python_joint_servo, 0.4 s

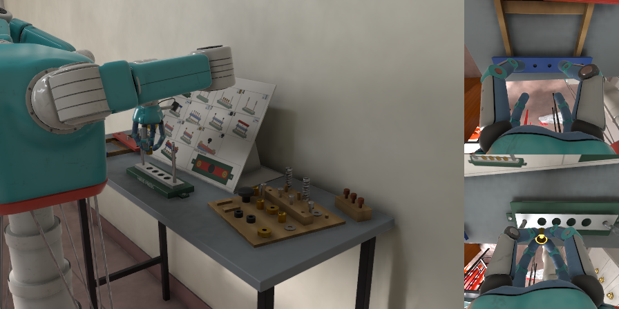R joints 95 19 -81 98 -89 78 54, 353 54 93, 0 6 -100, -72 -69 -4, 14, tips 0 -14 121, 14 0 121, 0 14 121, -14 0 121. L joints 95 101 -107 134 -88 66 1, 311 390 91, 0 0 -100, 66 -75 0, 70, tips 0 42 123, 42 0 123, 0 -42 123, -41 0 123. Torso joints 398. Base. Camera -266 -1102 506, 59 74 -32, 78 -62 -1
right.servo_j([1.663, 0.324, -1.413, 1.706, -1.546, 1.363, 0.940])
right.gripper.move(0.014)
right.move_thumb(0.000, -0.014, 0.121)
right.move_index(0.014, 0.000, 0.121)
right.move_middle(0.000, 0.014, 0.121)
right.move_ring(-0.014, 0.000, 0.121)
left.servo_j([1.663, 1.757, -1.873, 2.347, -1.541, 1.156, 0.010])
left.gripper.move(0.070)
left.move_thumb(0.000, 0.042, 0.123)
left.move_index(0.042, 0.000, 0.123)
left.move_middle(0.000, -0.042, 0.123)
left.move_ring(-0.041, 0.000, 0.123)
torso.move(0.398)
base.move(0.000, 0.000, 0.000)

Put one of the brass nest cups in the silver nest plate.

right.servo_j([1.627, 0.302, -1.448, 1.693, -1.591, 1.329, 0.945])
right.gripper.move(0.000)
right.move_thumb(0.000, -0.009, 0.119)
right.move_index(0.005, -0.002, 0.117)
right.move_middle(0.000, 0.006, 0.117)
right.move_ring(-0.005, -0.002, 0.117)
left.servo_j([1.651, 1.747, -1.878, 2.346, -1.557, 1.144, 0.021])
left.gripper.move(0.071)
left.move_middle(0.000, -0.041, 0.123)
left.move_ring(-0.042, 0.000, 0.123)
